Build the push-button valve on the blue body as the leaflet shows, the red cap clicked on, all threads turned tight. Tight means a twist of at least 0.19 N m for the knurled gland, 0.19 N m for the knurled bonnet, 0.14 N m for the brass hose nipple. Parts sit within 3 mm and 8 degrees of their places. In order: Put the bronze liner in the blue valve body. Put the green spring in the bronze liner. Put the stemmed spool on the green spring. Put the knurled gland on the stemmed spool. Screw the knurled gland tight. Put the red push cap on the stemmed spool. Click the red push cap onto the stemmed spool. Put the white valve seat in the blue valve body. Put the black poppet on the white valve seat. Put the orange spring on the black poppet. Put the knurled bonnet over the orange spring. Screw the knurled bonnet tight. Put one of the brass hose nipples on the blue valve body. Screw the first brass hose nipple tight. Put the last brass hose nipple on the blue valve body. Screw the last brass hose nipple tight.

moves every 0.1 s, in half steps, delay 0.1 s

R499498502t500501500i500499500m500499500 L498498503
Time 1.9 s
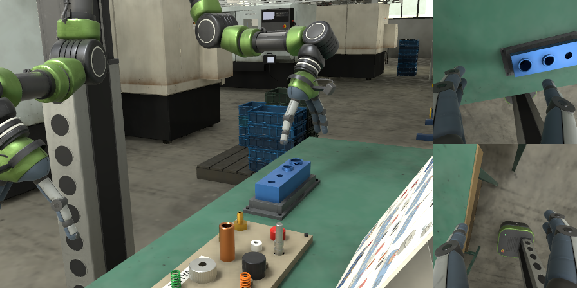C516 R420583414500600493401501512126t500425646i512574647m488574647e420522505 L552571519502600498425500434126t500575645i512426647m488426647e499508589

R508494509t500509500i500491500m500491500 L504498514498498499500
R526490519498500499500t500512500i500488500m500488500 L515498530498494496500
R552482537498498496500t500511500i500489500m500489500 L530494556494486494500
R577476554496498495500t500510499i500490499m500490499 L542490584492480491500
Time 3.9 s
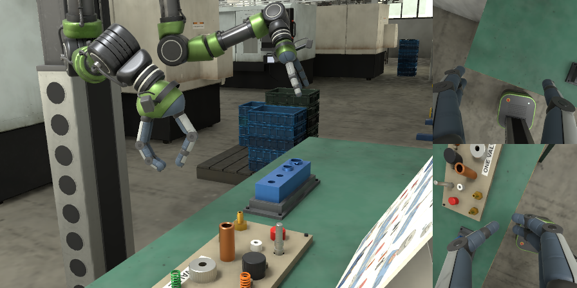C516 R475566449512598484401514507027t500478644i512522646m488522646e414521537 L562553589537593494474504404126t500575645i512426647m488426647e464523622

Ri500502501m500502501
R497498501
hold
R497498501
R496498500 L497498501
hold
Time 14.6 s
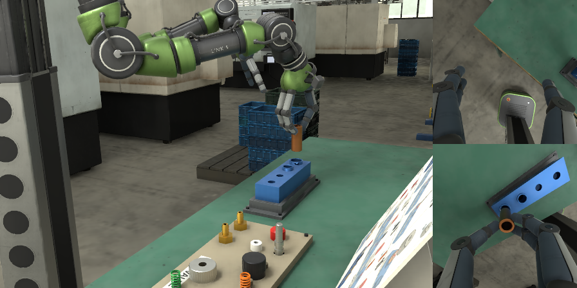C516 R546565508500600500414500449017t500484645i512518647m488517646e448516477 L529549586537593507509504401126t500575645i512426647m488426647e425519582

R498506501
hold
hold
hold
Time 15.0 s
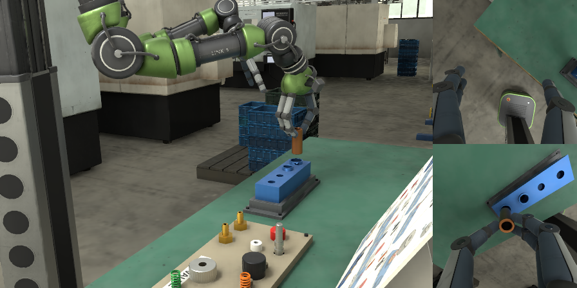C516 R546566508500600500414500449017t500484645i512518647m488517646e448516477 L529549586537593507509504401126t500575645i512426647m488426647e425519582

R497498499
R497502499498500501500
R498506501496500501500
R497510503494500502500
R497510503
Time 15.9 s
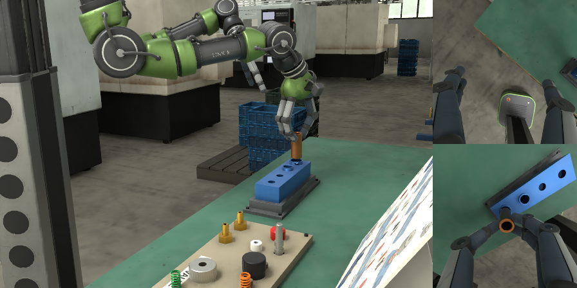C516 R546570509499600497414498449017t500484645i512518647m488517646e448516478 L529549586537593507509504401126t500575645i512426647m488426647e425519582

R497512499
R497512499
R497510499
R497510499
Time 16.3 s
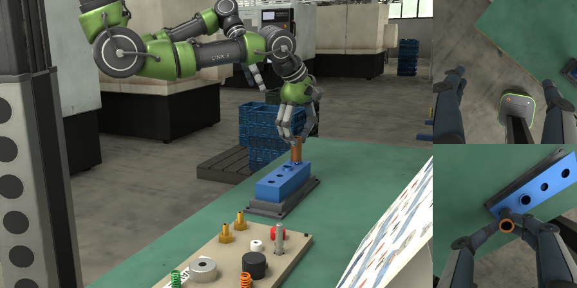C516 R546572509499600497414498449017t500484645i512518647m488517646e448516478 L529549586537593507509504401126t500575645i512426647m488426647e425519582

R497512499
R497512499
R499512498
R500510500
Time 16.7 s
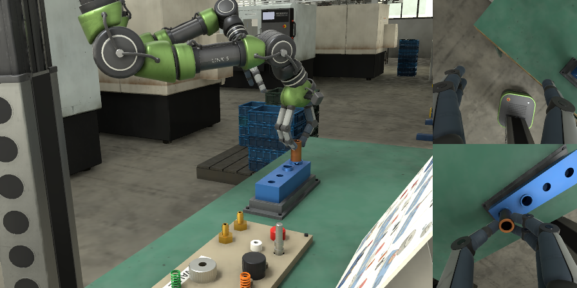C516 R546575509499600497414498449017t500484645i512518647m488516646e448516478 L529549586537593507509504401126t500575645i512426647m488426647e425519582

R498510501
R497510499
R497512499
R497512499
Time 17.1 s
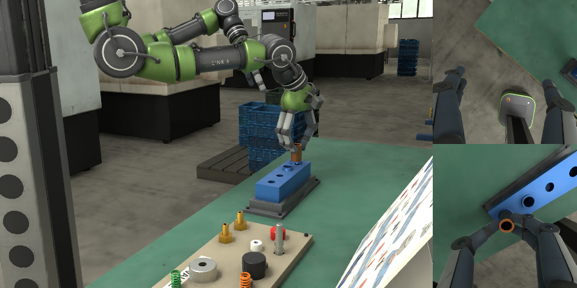C516 R546577509499600497414498449017t500484645i512518647m488516646e448516478 L529549586537593507509504401126t500575645i512426647m488426647e425519582

R497512499
R497510499
R497512499
R498512501
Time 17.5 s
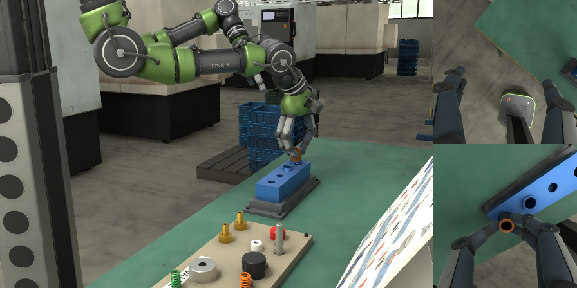C516 R546579509499600497414498449017t500484645i512518647m488516646e448516478 L529549586537593507509504401126t500575645i512426647m488426647e425519582

R497512499
R497510499
hold
hold
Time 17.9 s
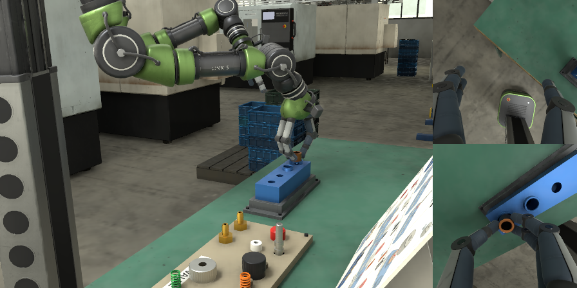C516 R546582509499600497414498449017t500484645i512518647m488516646e449515478 L529549586537593507509504401126t500575645i512426647m488426647e425519582

hold
Rt500506498i500494498m500495498
Rt500501500i500500501m500500501
Rt500499500i500502500m500502500
Rt500497500i500503500m500503500
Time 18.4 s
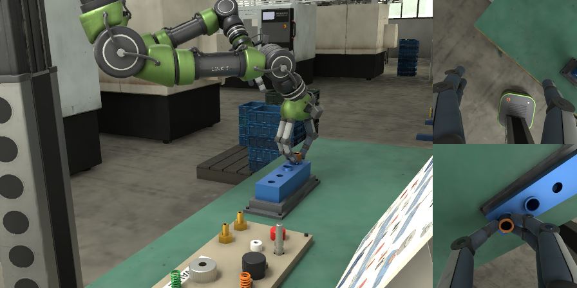C516 R546582509499600497414498449018t500483645i512519647m488517646e449515478 L529549586537593507509504401126t500575645i512426647m488426647e425519582

R497500499t500496499i500504499m500504499
Rm500504500
Rt500497500i500502500m500503500
hold
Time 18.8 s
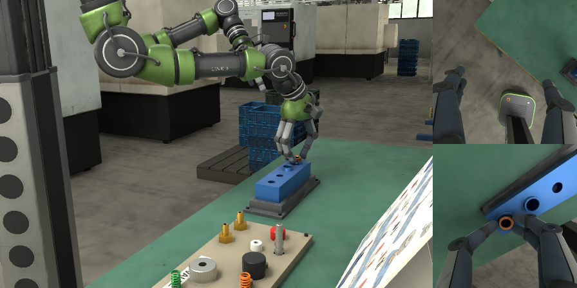C516 R546582508499600497414498449025t500479645i512522647m488520646e449515478 L529549586537593507509504401126t500575645i512426647m488426647e425519582

R498492501
R498478501t500499500
R498462501502500499500
R497452499503500497500t500499500
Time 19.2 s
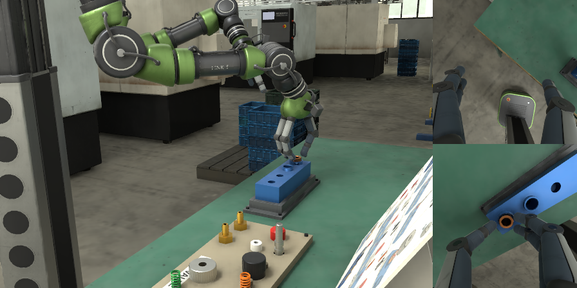C516 R546579509499600498414498449028t500477645i512523647m488522646e448516478 L529549586537593507509504401126t500575645i512426647m488426647e425519582

R497458499505500496500
R497474499
hold
hold
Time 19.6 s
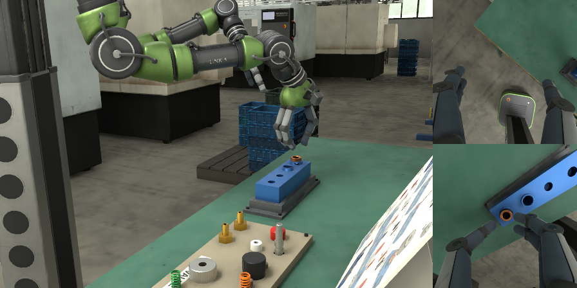C516 R546574509501600500414500449029t500477645i512523647m488522646e447516477 L529549586537593507509504401126t500575645i512426647m488426647e425519582

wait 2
R487500481497502499500t500503501i500495500m500497501
R473502458497506497500t500504501m500496501
R454504429494512496500t500502500i500498500m500499500
R441504408494514496500t500508497i500493498m500494498
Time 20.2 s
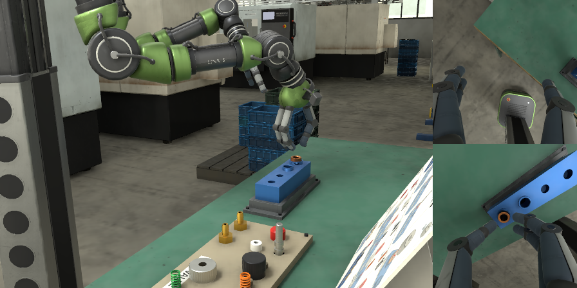C516 R544574505501600498413500451023t500479646i512519647m488520647e442517475 L529549586537593507509504401126t500575645i512426647m488426647e425519582

R431506392494518494500t500502500i500498500m500498500
R427508386494518494500t500501500i500499500
R427508386494518494500
R427508386491518492500
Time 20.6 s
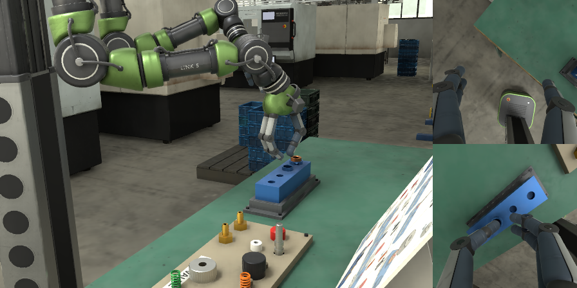C516 R532575486505600495408502460018t500482645i512517646m488517647e425519471 L529549586537593507509504401126t500575645i512426647m488426647e425519582

R427508386491518492500
R427508386491518492500
R427508386493518492500
R427508386493520492500
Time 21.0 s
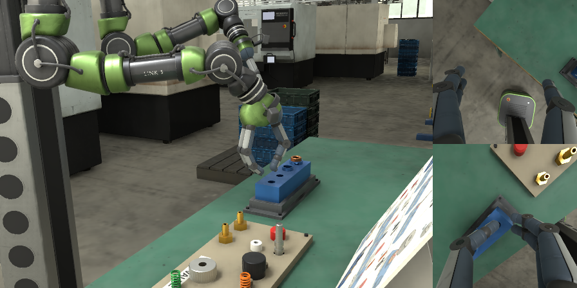C516 R520577465508599490405505470019t500482645i512517646m488517647e410518472 L529549586537593507509504401126t500575645i512426647m488426647e425519582

R427510386493520492500
R427508386493518492500
R427508386493518492500
R427508386493518492500
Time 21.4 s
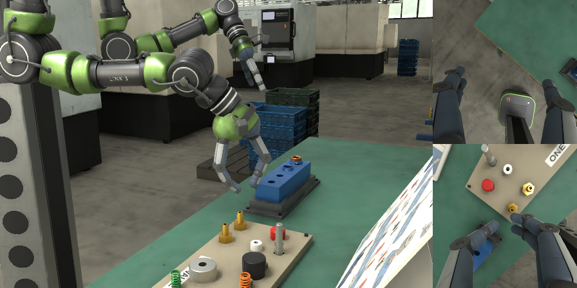C516 R507578445512598486402509481019t500482645i512517646m488517647e402516480 L529549586537593507509504401126t500575645i512426647m488426647e426519582

R427508386493518492500
R427508386493518492500
R427510386492518490500
R427510386492518490500
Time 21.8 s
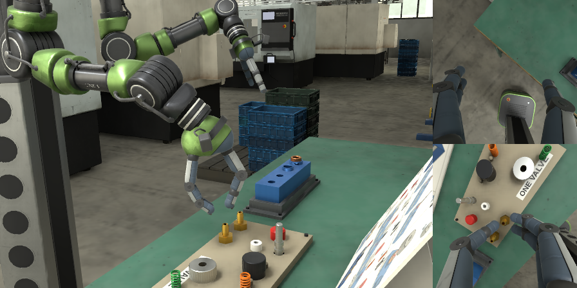C516 R496580427515597482401514490019t500482645i512517646m488517647e402515487 L529549586537593507509504401126t500575645i512426647m488426647e426519582

R429508387494518489500
R433506392495518491500
R447504413496514493500
R460504438497510497500
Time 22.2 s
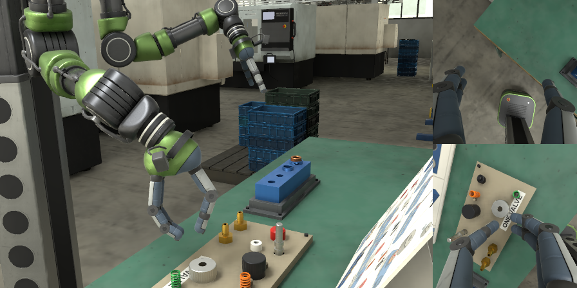C516 R483581405520595476402521502019t500482645i512517646m488517647e412516492 L529549586537593507509504401126t500575645i512426647m488426647e426519582

R475502464
hold
hold
hold
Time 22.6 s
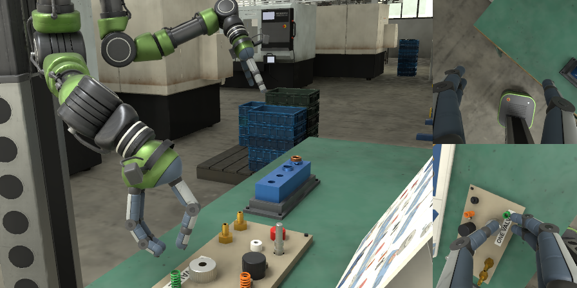C516 R479582399520595475402521505019t500482645i512517646m488517647e414517491 L529549586537593507509504401126t500575645i512426647m488426647e426519582

R502502499505500502500
R506508494511500507500
R511514488519500512500
R514520487525500519500
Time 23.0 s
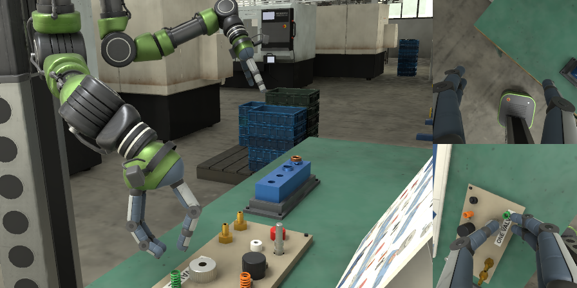C516 R480583398516597480402518506019t500482645i512518646m488517647e416517487 L529549586537593507509504401126t500575645i512426647m488426647e426519582

R514524485527500523500
R511526488527500523500
R506522494523500518500
R501518497517502513500
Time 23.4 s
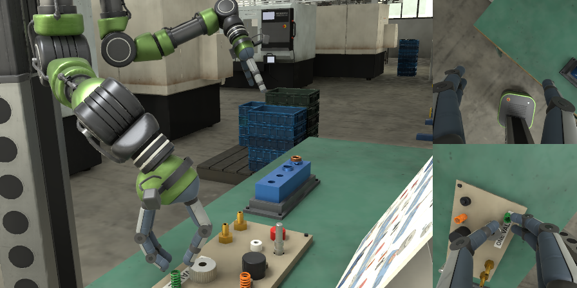C516 R482588396504600495400504507019t500482645i512518646m488517647e421519475 L529549586537593507509504401126t500575645i512426647m488426647e426519582

R498518501
R498520501503500503500
R499520503
R498516501
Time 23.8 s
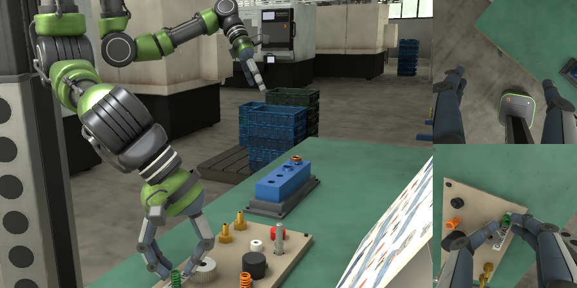C516 R482591396500600500400500508019t500482645i512518646m488517647e423519472 L529549586537593507509504401126t500575645i512426647m488426647e426519582

R498510501
R498506501
hold
R498500501
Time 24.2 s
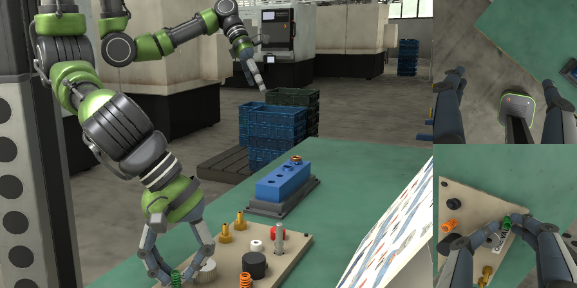C516 R482593396500600499400500508019t500482645i512518646m488517647e423519472 L529549586537593507509504401126t500575645i512426647m488426647e426519582

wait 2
Rt500504500i500495500m500494500
hold
Rt500504500
Rt500505500i500495500m500494499
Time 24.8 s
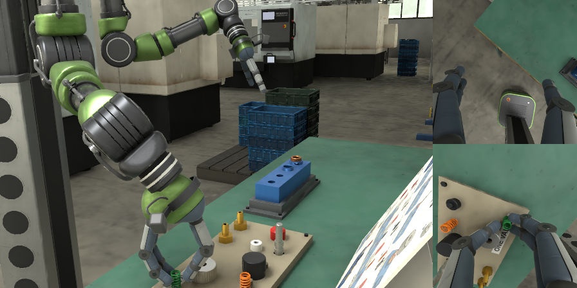C516 R482593396500600499400500508011t500485645i512513647m488513647e423519472 L529549586537593507509504401126t500575645i512426647m488426647e426519582

Ri500495500m500494499
Rt500505500i500495500m500494500
Rt500502499i500499499m500499499
Rt500505497i500497498m500497498
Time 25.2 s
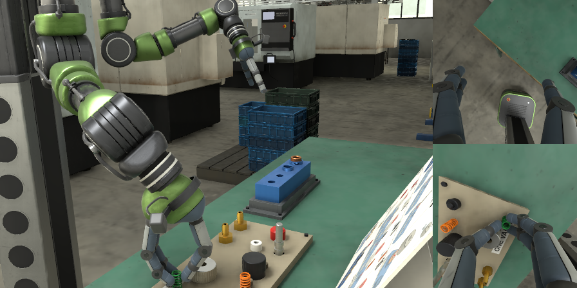C516 R482593396500600499400500508006t500487646i512511647m488509647e423519472 L529549586537593507509504401126t500575645i512426647m488426647e426519582

R499490503
R501474504500498500500t500506497i500494498m500495498
R508452518500494500500t500505499
R522436541500490500500
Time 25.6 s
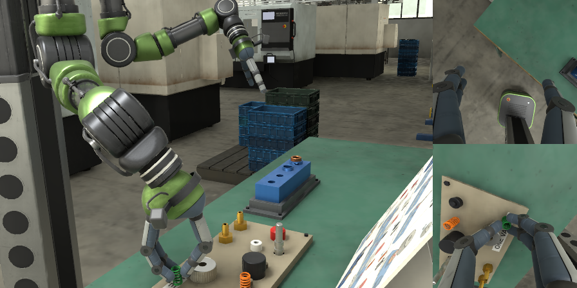C516 R483589397500600499400500507005t500488645i512511646m488509646e423519473 L529549586537593507509504401126t500575645i512426647m488426647e426519582

R536430568502486499500
R548436589502486499500
R554446602500484500500
R558456609500484500500
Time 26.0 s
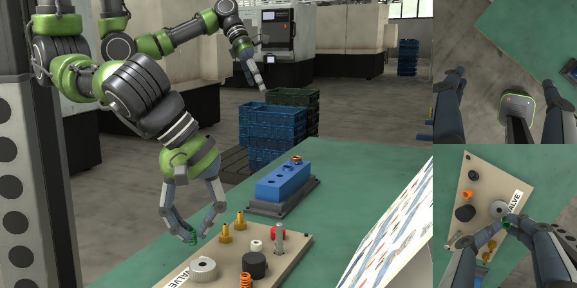C516 R489579409500600500400500500005t500488645i512511647m488509646e420519476 L529549586537593507509504401126t500575645i512426647m488426647e426519582

R561464610500484500500
R561470610502484499500
R561476610501484497500
R564480611501484497500
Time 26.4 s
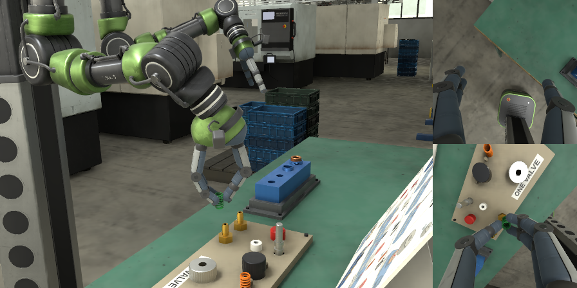C516 R501573430500600499401500488005t500488645i512511647m488509646e413518478 L529549586537593507509504401126t500575645i512426647m488426647e426519582

R564482611502484499500
R564484611502484499500
R562486612502484499500
R562490614501484497500
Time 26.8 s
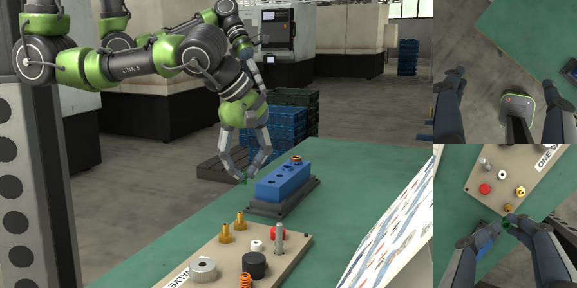C516 R513570450500600499402500479005t500488645i512511647m488509646e414519474 L529549586537593507509504401126t500575645i512426647m488426647e426519582

R562492614501484497500t500506497m500497499
R564492613502484499500
R562494614502484499500
R564496613502484499500
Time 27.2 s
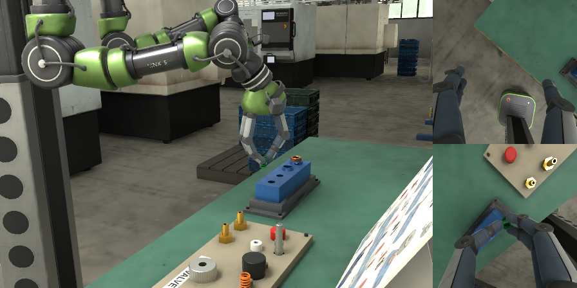C516 R523569468500600499405500470005t500488645i512511647m488509646e419519471 L529549586537593507509504401126t500575645i512426647m488426647e426519582

R562498614502484499500
R564500613502484499500
R561502610502484499500
R558506607501486497500
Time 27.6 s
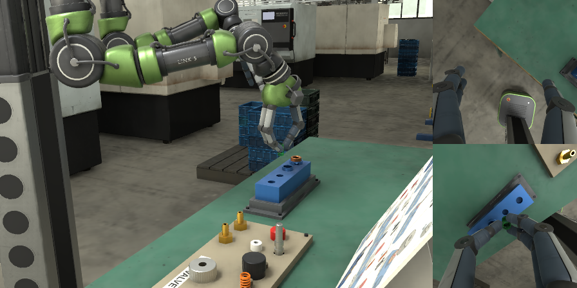C516 R536569490500600500408500460005t500488645i512511647m488509646e434519472 L529549586537593507509504401126t500575645i512426647m488426647e425519582

R551508594501488497500
R541510577502490499500
R530510555500492500500
R519510538500494500500
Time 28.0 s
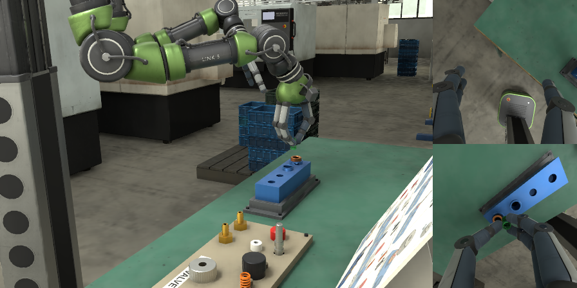C516 R544571505500600500411500454005t500488645i512511647m488509646e445517476 L529549586537593507509504401126t500575645i512426647m488426647e425519582

R512510523
R506512513502496499500
R501512504
R498510501
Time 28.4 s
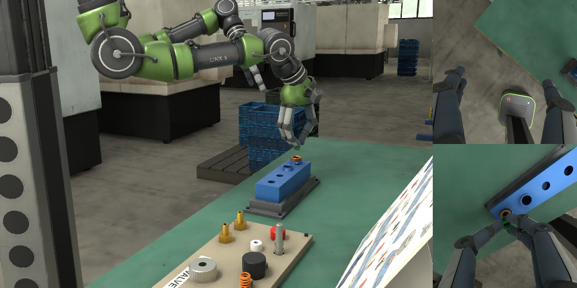C516 R546573508500600500412500452005t500488645i512511647m488509646e447516477 L529549586537593507509504401126t500575645i512426647m488426647e425519582

hold
hold
R497500499
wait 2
Rt500505499m500496499
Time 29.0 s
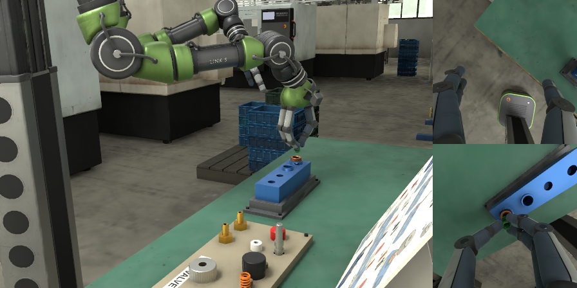C516 R546574508500600500412500452005t500488645i512511647m488509646e447516477 L529549586537593507509504401126t500575645i512426647m488426647e425519582

hold
hold
hold
hold
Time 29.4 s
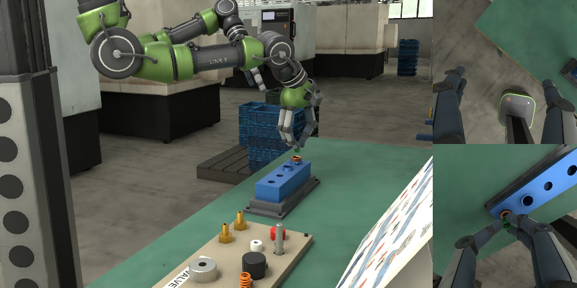C516 R546574508500600500412500452005t500488645i512511647m488509647e447516477 L529549586537593507509504401126t500575645i512426647m488426647e425519582

R497502499498500501500
R498506501495502504500
R498510501
R498510501495500504500
R498512501
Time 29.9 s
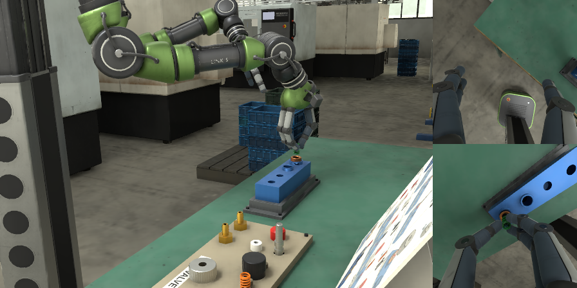C516 R546575508499600498412498452005t500488645i512511647m488509647e448516478 L529549586537593507509504401126t500575645i512426647m488426647e425519582

R498512501
R497512499
R497510499
R497512499
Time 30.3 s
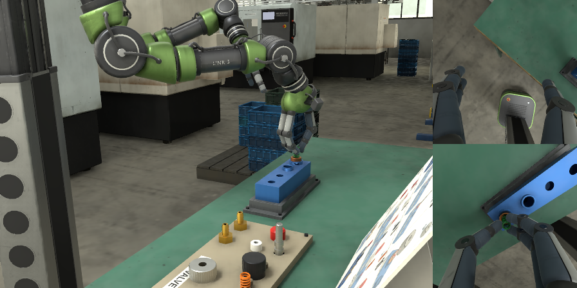C516 R546578509498600497412497452005t500488645i512511647m488509647e449515478 L529549586537593507509504401126t500575645i512426647m488426647e425519582

R497512499
hold
hold
hold
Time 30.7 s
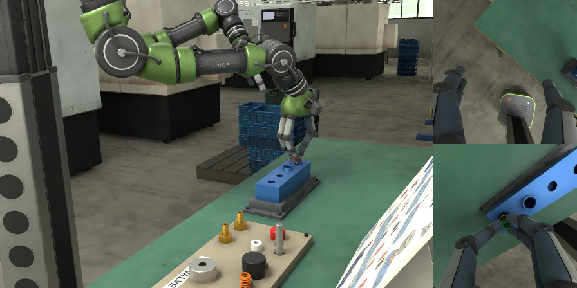C516 R546580508498600497412497452005t500488645i512511647m488509647e449515478 L529549586537593507509504401126t500575645i512426647m488426647e425519582

Rt500504499i500496499m500497499
Rt500501500i500499500m500499500
Rt500499500i500501500m500501500
Rt500498500i500502500m500502500
Rt500497500i500503500m500504500
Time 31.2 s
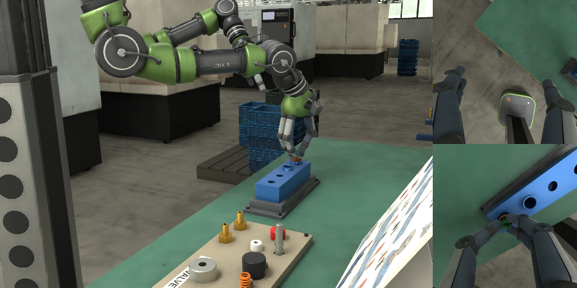C516 R546580508498600497412497452007t500487646i512512647m488510647e449515478 L529549586537593507509504401126t500575645i512426647m488426647e425519582

Rt500496500i500504500m500505500
Ri500504499m500505500
Rm500504500
Ri500501500m500503500
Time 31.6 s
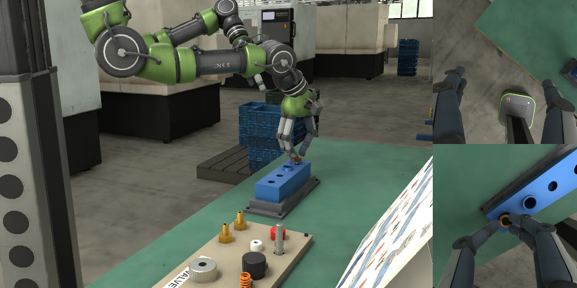C516 R546580508498600497412497452015t500483646i512516647m488514647e449515478 L529549586537593507509504401126t500575645i512426647m488426647e425519582

hold
hold
R498486501
R498470501502500499500
R497456499503500497500
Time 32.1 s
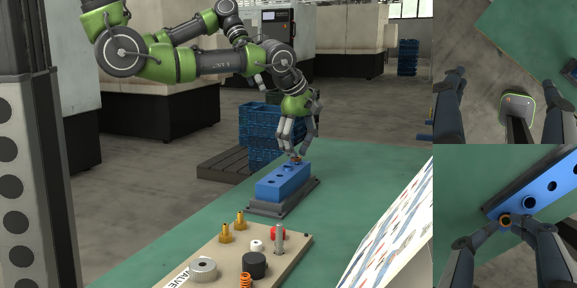C516 R546578509498600497412497452017t500483646i512516647m488517647e449515478 L529549586537593507509504401126t500575645i512426647m488426647e425519582

R497454499505500496500
R497466499505500496500
R497482499503500497500
hold
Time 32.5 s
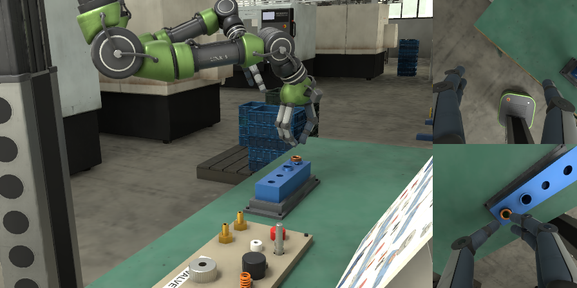C516 R546572509500600500412500452017t500483646i512516647m488517647e447516477 L529549586537593507509504401126t500575645i512426647m488426647e425519582

hold
hold
R491500480499500498500t500501500i500499500m500499500
R483502457496500495500
R472502423495500491500
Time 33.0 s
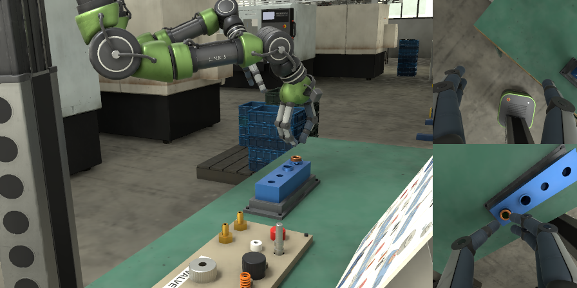C516 R546572507501600500412501452016t500483646i512516647m488516647e446516477 L529549586537593507509504401126t500575645i512426647m488426647e425519582

R466502400494500487500
R460504383493500486500
R457504375492500484500
R457504375492500484500
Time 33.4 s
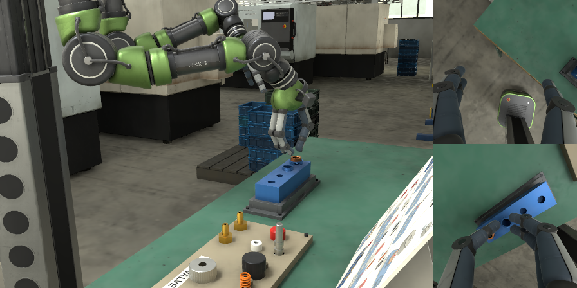C516 R540572489508600496413505452015t500483646i512515647m488516647e436518473 L529549586537593507509504401126t500575645i512426647m488426647e425519582

R455504376490500484500
R455504376490500484500
R455504374490502484500
R457504373490502484500
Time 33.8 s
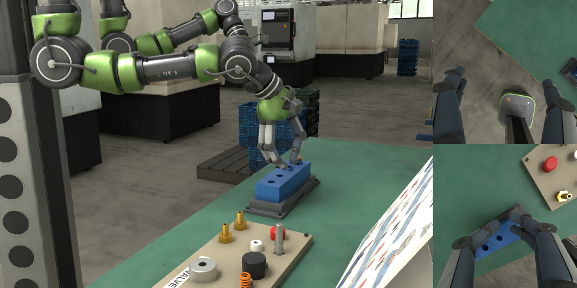C516 R532573464519598491414512451015t500483646i512515647m488516647e420519471 L529549586537593507509504401126t500575645i512426647m488426647e425519582

R457504375490500484500
R457506375490500484500
R457506375490500484500
R456506378490500484500
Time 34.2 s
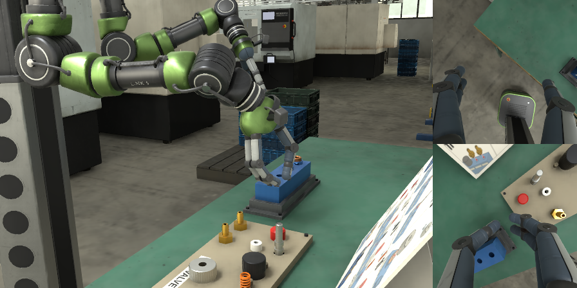C516 R525574442529595486415518451015t500483646i512515647m488516647e414519475 L529549586537593507509504401126t500575645i512426647m488426647e426519582

R459504385490500484500
R466502408492500488500
R477502432493500492500
R487500462
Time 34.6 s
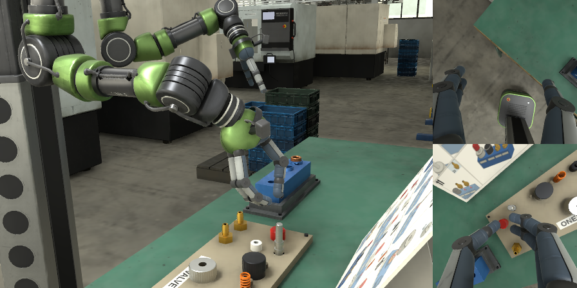C516 R519575424536591482417523450015t500483646i512515647m488516647e415519477 L529549586537593507509504401126t500575645i512426647m488426647e426519582

hold
hold
hold
hold
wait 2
